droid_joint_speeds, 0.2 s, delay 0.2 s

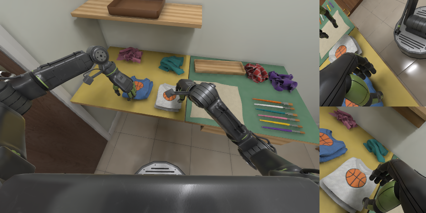R joints 27 25 -39 126 11 -90 49, 461 -89 115, 16 13 -98, 98 4 17, 42, tips 15 18 124, 21 75 125, 4 75 125, -12 76 122, -28 78 109. L joints 73 44 -79 88 100 -78 -68, 471 188 93, 8 21 -97, 30 93 22, 42, tips 15 -18 124, 21 -75 125, 4 -75 125, -12 -76 121, -28 -78 109. Torso joints 369. Base. Head 1 57. Camera 92 1 584, 54 1 -84, 1 -100 0

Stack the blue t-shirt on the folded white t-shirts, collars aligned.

[0.12, -0.18, -0.18, -0.23, -0.07, 0.06, 0.05, 0.57, 0.000, 0.000, 0.000, 0.000, 0.000, 0.000, 0.000, 0.000, 0.000, 0.000, 0.000, 0.000, 0.000, 0.000, 0.000, -0.13, 0.12, 0.09, -0.01, 0.03, 0.32, 0.40, 0.56, 0.000, 0.000, 0.000, 0.000, 0.000, 0.000, 0.000, 0.000, 0.000, 0.000, 0.000, 0.000, 0.000, 0.000, 0.000, 0.004, 0.000, 0.000, 0.00, 0.00, 0.00]
